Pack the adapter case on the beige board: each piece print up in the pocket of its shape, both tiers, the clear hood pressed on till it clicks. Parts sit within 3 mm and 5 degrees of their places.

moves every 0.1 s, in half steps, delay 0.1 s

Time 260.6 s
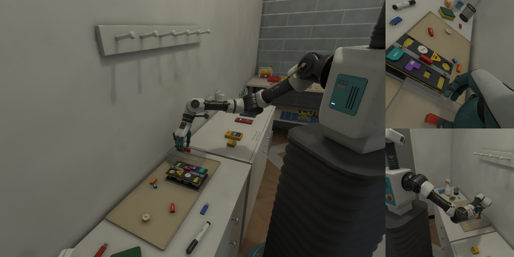C526 R483637472500600500441500419039t515520624i523573625m507574625r490540566l479539560e575586489

R472508405501540502500
R478506431501530502500
R491502467
hold
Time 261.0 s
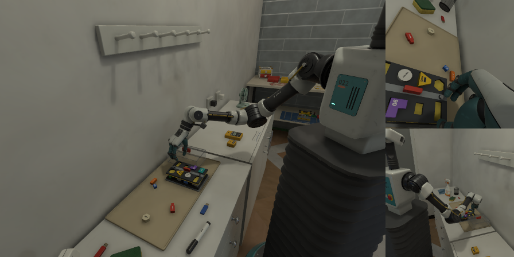C526 R478639455500600500423500436039t515520624i523573625m507574625r490540566l479539560e575596475

R503498501500500500500
hold
B501501500
B506506499
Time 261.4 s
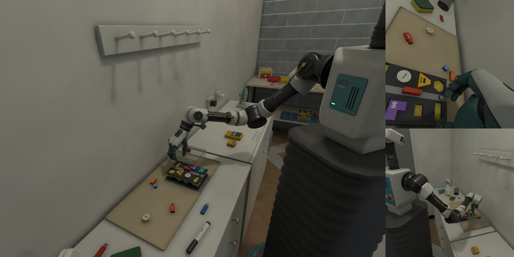C526 R478639455500600500423500436039t515520624i523573625m507574625r490540566l479539560e575596474

B516516498
B527527496
B534535495
B538539495
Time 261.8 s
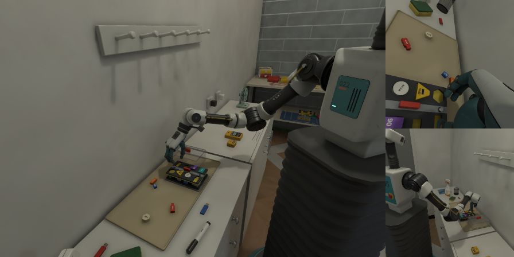C526 R474639447500600500422500437039t515520624i523573625m507574625r490540566l479539560e571597466

B538539495
B533533496
B524525497
B514514498
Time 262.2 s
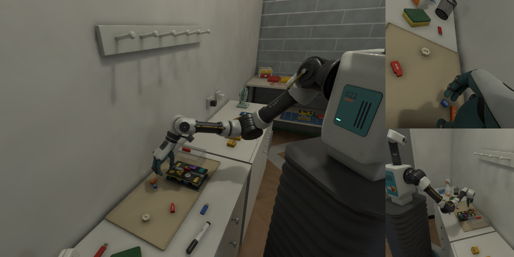C526 R463639427500600501422501438039t515520624i523573625m507574625r490540566l479539560e561596447

hold
hold
hold
hold
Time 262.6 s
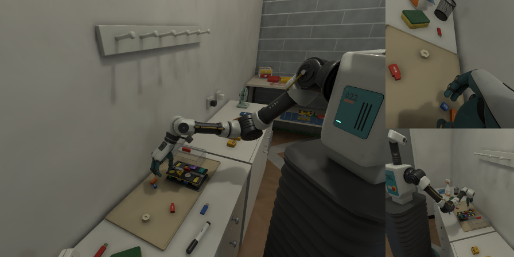C526 R463639427500600500421500438039t515520624i523573625m507574625r490540566l479539560e560596444

hold
hold
hold
hold
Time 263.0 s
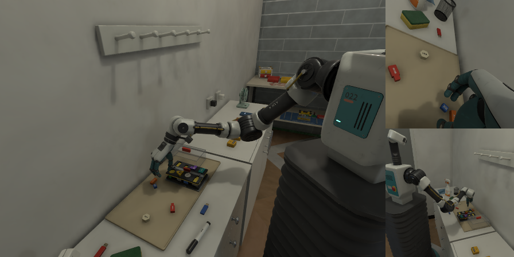C526 R462639426500600500421500438039t515520624i523573625m507574625r490540566l479539560e559596443

hold
hold
R493496473500512500500
R484498444500522500500
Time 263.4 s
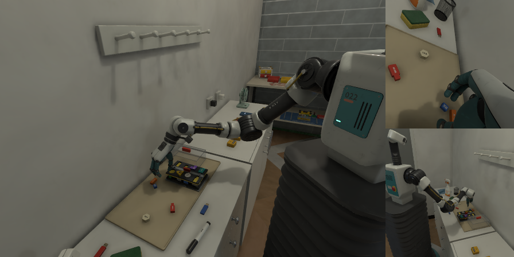C526 R462639426500600500421500439039t515520624i523573625m507574625r490540566l479539560e559596443

R478508418500532500500
R474520409501538502500
R472530405501540502500
R471530408501540502500
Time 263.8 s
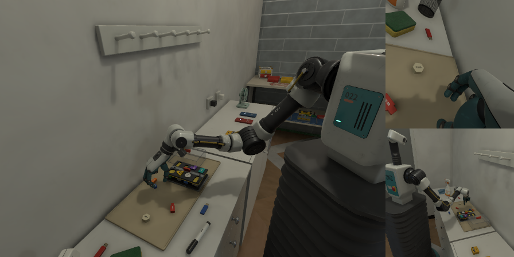C526 R457643410500600500409500459039t515520624i523573625m507574625r490540566l479539560e558603427

R472530410502540499500
R472530410503540501500
R474528414501538502500
R477524423501532502500
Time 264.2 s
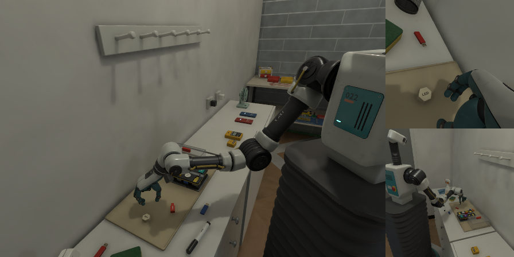C526 R450650391500600500401500487039t515520624i523573625m507574625r490540566l479539560e554604403

R487512453501520502500
hold
hold
R503496501
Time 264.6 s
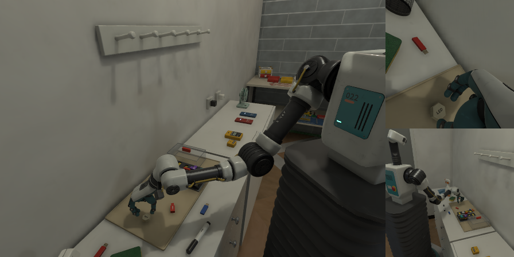C526 R448652383500600500400500499039t515520624i523573625m507574625r490540566l479539560e552601393

hold
R501504497
R503520497
R504528498
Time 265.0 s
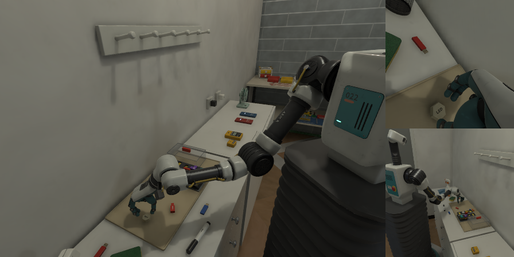C526 R448653383500600500400500499039t515520624i523573625m507574625r490540566l479539560e552601393

R504526498
R502514499
R502504499
hold
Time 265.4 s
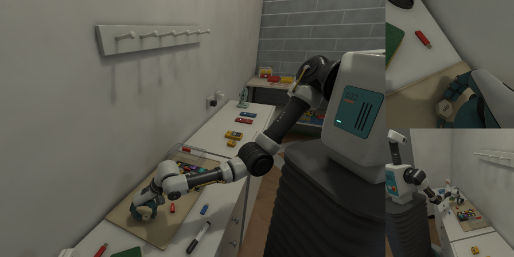C526 R448659383500600500400500499039t515520624i523573625m507574625r490540566l479539560e551601392

hold
Rt500504500i500496500m500496500
hold
Rm500496500
Rt500503500i500497500m500496500
Rt500503500i500497500m500496500
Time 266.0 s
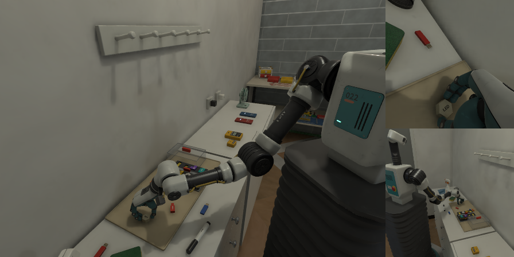C526 R448659383500600500400500499032t515523624i523569625m507570625r490540566l479539560e551601392

Rt500503500i500497500m500496500
Rt500504500i500497500m500496500
Rt500499500i500497500m500501500
Rt500503499i500499500m500499499
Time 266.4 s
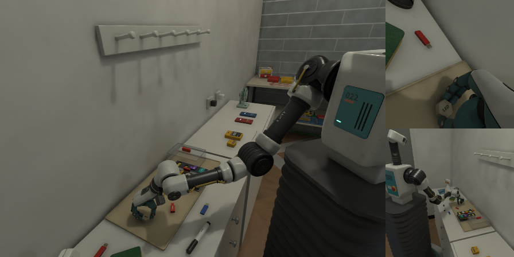C526 R448659383500600500400500499026t515525624i524566625m507566625r490540566l479539560e551601392

Rt500509498i500498500m499496499r500500498l500500498
Rt501515496i499496498m499494498r500500497l501500497
Ri499495498
R508488514500496500500t501513497i499493498m500493498r500500497l501501497
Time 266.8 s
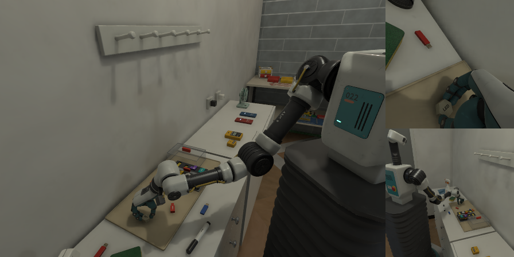C526 R448659383500600500400500499024t515527624i524566625m506566625r490540563l479539558e551601392

R517472543500488500500r500500497
R528464573500480500500l500500498
R533466592501476502500r500500497l500500498
R537470602499472503500
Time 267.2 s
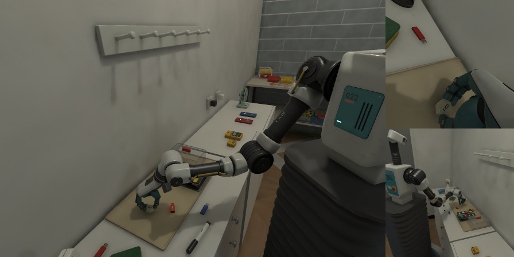C526 R452654394499600500401499489023t515528624i524566625m506565625r490540560l479540555e555604400

R540472603498472501500r500501497l500501498
R540472603500472500500t501511497m500495498l500501498
R540472603500472500500t502512497m500494498
R539470601500472500500t501510498i499494499m500495498r499501499l500501499
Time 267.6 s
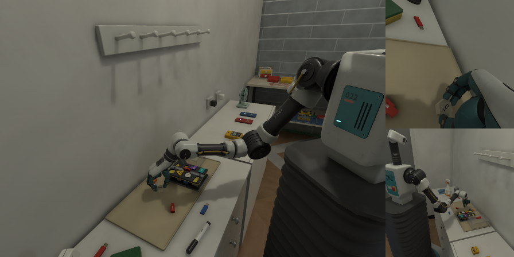C526 R459649416498600500405498469023t515528624i524566625m506565625r491541557l479541552e562606423

R537470602500472500500t502512497l500501499
R535478598500474500500t501510498r499501499
R533492586497478499500t501509498i499495499m500496499r500502499
R524500559497484499500
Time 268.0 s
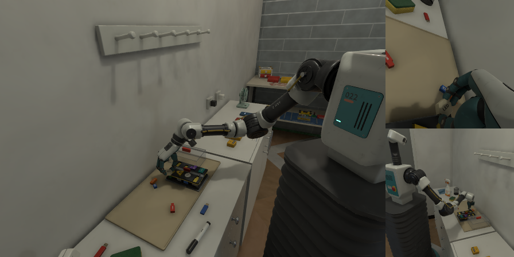C526 R467645437498600500413498451023t515527624i524566625m506564625r490542556l478542551e567597449

R511500526t501508498
R503498503500498500500
hold
hold
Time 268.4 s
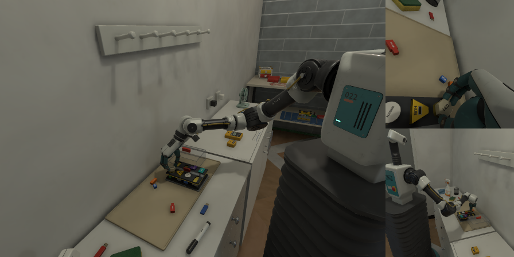C526 R469645442498600499415498447023t515527624i524566625m506565625r490543556l478542551e569592457

hold
hold
R499498498
R499500498
hold
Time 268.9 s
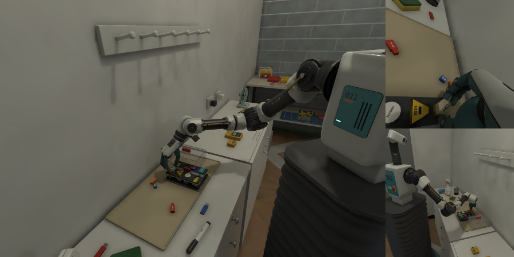C526 R469645442498600499415498447023t515527624i524566625m506564625r490543556l478542551e569592457

hold
hold
R502498499501508502500
R502498499501516502500
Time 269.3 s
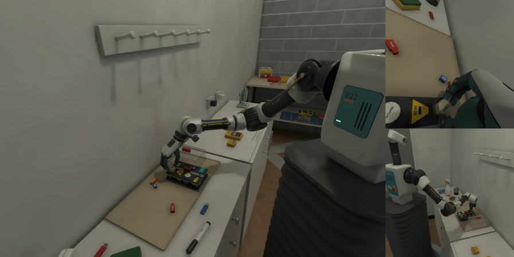C526 R469645443498600499415498447023t515527624i524566625m506564625r490543556l478542551e569592456

R503500497
R501502497
R501506497
R501508497
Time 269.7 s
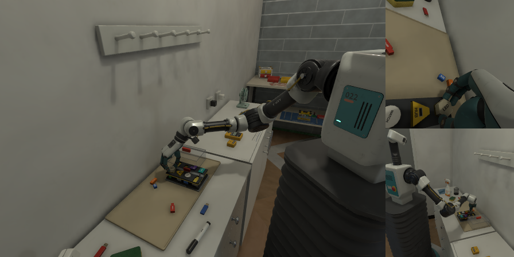C526 R469646443498600499412498453023t515527624i524566625m506564625r490543556l478542551e570593456

R502506499
R502504499
R501502497
hold
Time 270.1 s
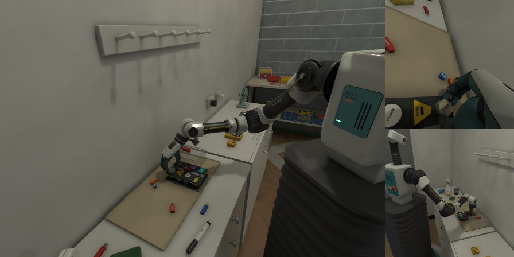C526 R469648443497600499412497453023t515527624i524566625m506564625r490543556l478542551e570594455

Rt501510498i499494498
R501500497500502500500t502511498i499493498m500495498
Rt502513497
hold
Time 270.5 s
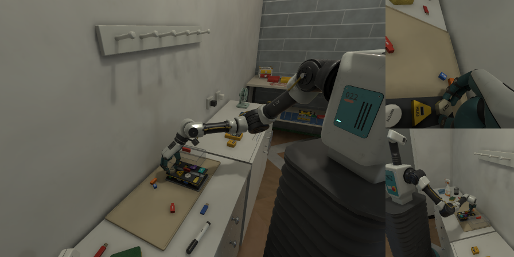C526 R469648443497600500412498453023t515527624i524565625m506564625r490543556l478542551e570594455

Rt502514497i499492498m500494498
Rt501507499i499496499m500497499
Rt500499500i499500500m500501500
Rt500497500i500502500m500502500
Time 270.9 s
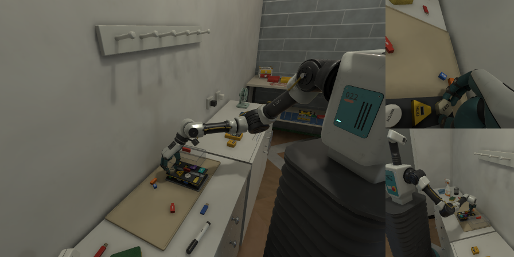C526 R469648442497600500411498454023t515527624i524566625m506564625r490543556l478542551e570594455

Rt500496500i500504500m500504500
Rt500489500i500510500m500512500r500499502l500499501
R502498499t500486500i500510500m500512500r500496504l500500503
Rt501486500r500499505l500499503
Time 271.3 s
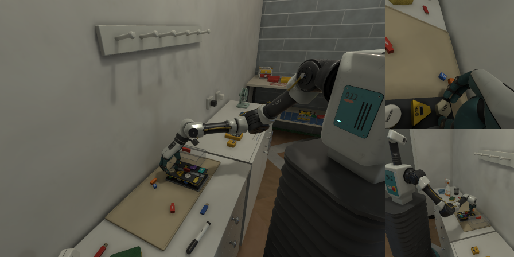C526 R469648442497600500411498454037t515522624i524574625m506573625r490542557l478541552e570594455

Rt501489500r500499503l501498506
Rr500501504
Rl500500503
Rt500498500r500500503l500500502
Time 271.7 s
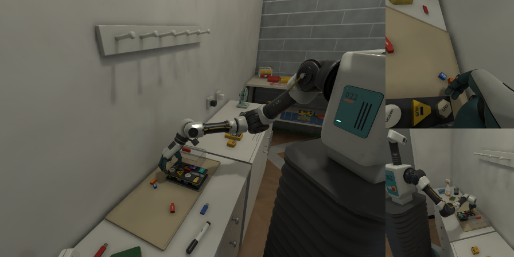C526 R469648443498600500411498454053t515510624i524578625m506578625r490541562l479539558e570594455

Rt500499500
R501490497t500501500r500500502
R501474497501498502500r500500502
R491470495503492503500t500504500r500499501
R477486490508480503500t500505500
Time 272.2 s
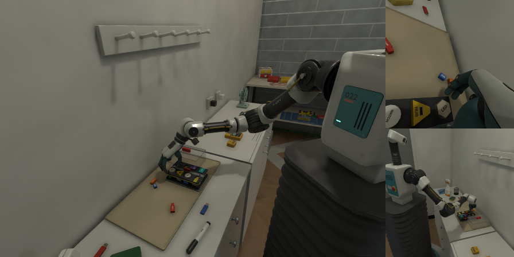C526 R469646442497600500412498453053t515510624i524578625m506578625r490541565l478539559e570593456

R471498486508478503500
R483500490505488502500
hold
hold
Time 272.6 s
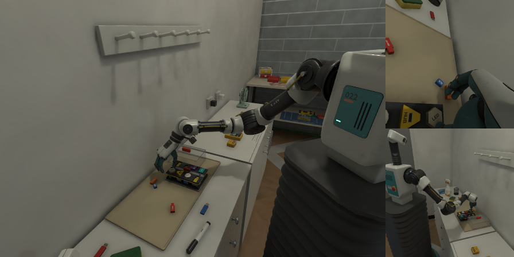C526 R464645441495600504418498443049t516515624i524578625m506578625r490540566l478539559e565594452

hold
hold
hold
R501494497
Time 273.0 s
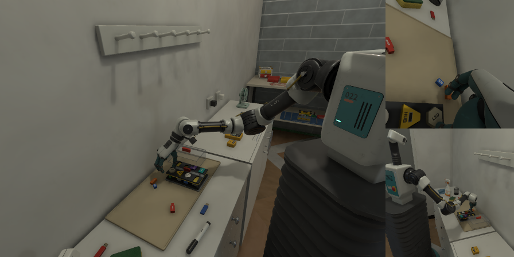C526 R464645441495600504418498443048t516515624i524578625m506578625r490540566l478539559e565594452

hold
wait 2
Rt500499501i500502501m500499500
Rt499494501i498509501m500490497
Rt499484501i495518501m499475481
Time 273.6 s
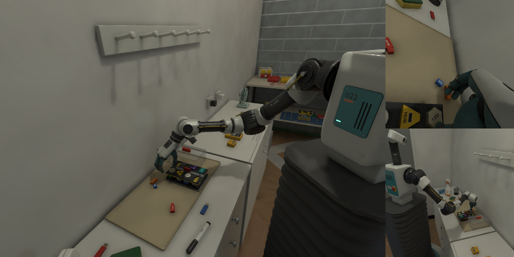C526 R464645441495600504418498443050t516514624i524580626m506578625r490540566l478539559e565594452

Rt500478499i494522498m500469462
Rt500480498i494517497m501479457
Rm501491472
Rm500499489
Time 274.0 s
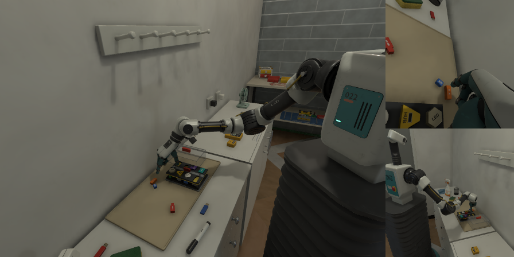C526 R464645441495600504418498443069t515490624i516604624m506544581r490540566l478539559e565594452

Rm500500496
Rm500500498
R497496497501496502500t500516501i499489501
R489492494503490503500
R481492490506484504500t500513500i500486500
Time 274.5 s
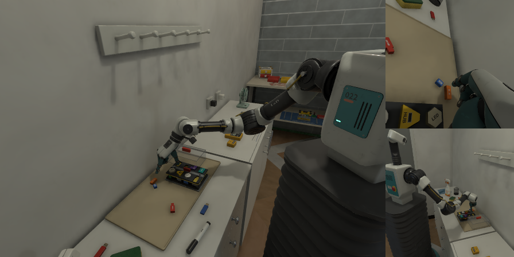C526 R464645441495600504418498442066t515492624i515602625m506544574r490540566l478539559e565594452

R478496487507482506500t500511500i500487500
R476504488507480506500t500507500i500486500
R474510489507478508500t500507500i500493500
R471514488507478508500t500505500i500495500
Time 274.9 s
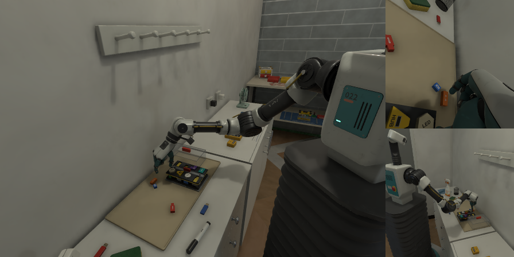C526 R459645439490599507426498433039t515509624i515583625m506544574r490540566l478539559e559594447

R471516488507476508500
R471514488507476508500t500498500i500499500
R471514488507478508500t500503500i500495500m500500499
R473514487507478508500t500502500i500499500m501500500
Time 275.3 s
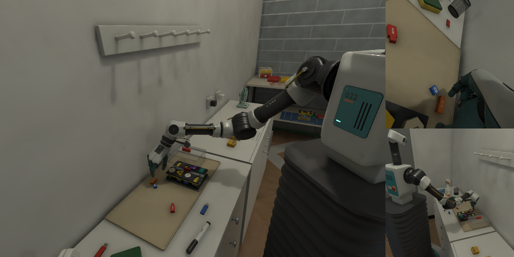C526 R452649437484598510439498421033t515513624i515579625m506544574r490540566l478539559e551593440

R474514489509476507500t500505500i500495500m500500499
R481510490507482506500t500501500i500502500m500500501
R491502495503492503500
Rt500499500
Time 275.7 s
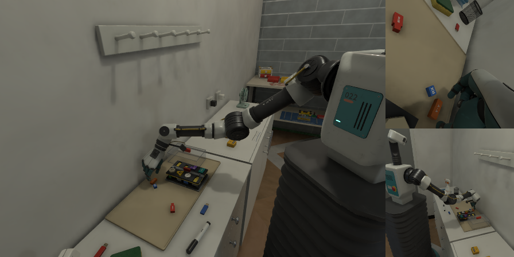C526 R446652435477597512452500412028t515516624i515575625m506544574r490540566l478539559e542588433

hold
hold
hold
hold
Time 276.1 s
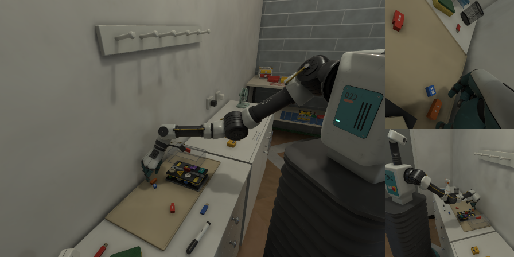C526 R446653435477596513452500412030t515516624i515578625m506544575r490540566l478539559e541588433

R503512497
R505526496
R506528498
R504520498
